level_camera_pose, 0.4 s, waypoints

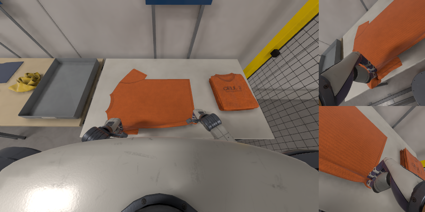R 242 710 254, 0 100 -9, 0 9 100, 0, tips 15 31 124, 21 47 124, 3 46 125, -12 47 122, -28 49 109. L -234 634 162, 0 100 -9, -1 -9 -100, 0, tips 15 -37 125, 22 -50 126, 8 -50 126, -12 -47 122, -28 -50 109. Base. Head 0 63. Camera 1579, 0 89 45, 100 0 0
R561678314500600491500509600000t500500500i500500500m500500500r500500500l500500500 L441659291500600491499491400000t500500500i500500500m500500500r500500500l500500500 B500500500 E500500

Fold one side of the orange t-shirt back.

R560677316500599485500515599000t504533486i498482491m503491495r500501500l500501500 L442652304500599485498485401000t504463481i496521490m497511494l500499500 E500499
